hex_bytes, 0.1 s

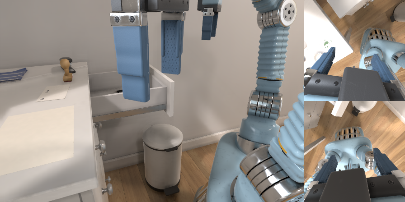R 202 68 682, 0 100 0, 44 0 90, 94. L 5 70 224, 0 100 0, 44 0 90, 94. Camera 365, -1 43 90, 100 2 0

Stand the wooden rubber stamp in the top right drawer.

7FB7FF8047FF8008000007FD7FF7FB8007FF8003BE
